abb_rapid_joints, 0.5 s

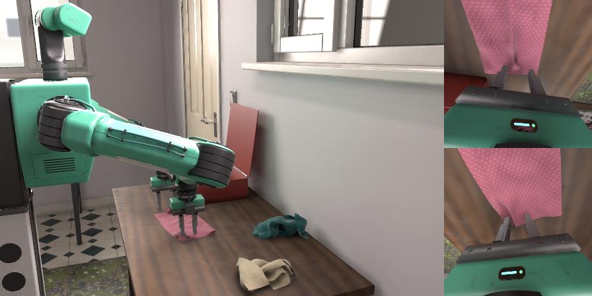R joints 76 33 -109 117 66 -72 1, 431 -100 26, 1 0 -100, 100 -2 1, 32. L joints 55 41 -86 123 57 -88 -10, 404 133 35, 1 0 -100, -100 3 -1, 46. Torso joints 686. Base. Camera 130 -1332 618, 32 92 -23, 94 -33 -2
T_ROB_R: MoveAbsJ [76.3,32.6,-109.4,116.7,65.8,-72.3,1.4], vmax, fine, tool0;
T_ROB_R: g_MoveTo 31.7;
T_ROB_L: MoveAbsJ [55.3,40.7,-86.4,123.3,56.6,-88.3,-9.7], vmax, fine, tool0;
T_ROB_L: g_MoveTo 46.2;
Set_torso [685.7];
Set_base [0.0,0.0,0.0];

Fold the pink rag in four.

T_ROB_R: MoveAbsJ [75.7,32.3,-109.6,115.7,66.1,-71.7,1.4], vmax, fine, tool0;
T_ROB_R: g_MoveTo 29.7;
T_ROB_L: MoveAbsJ [55.0,40.6,-86.8,122.2,56.8,-87.7,-11.0], vmax, fine, tool0;
Set_base [-0.1,0.2,0.0];
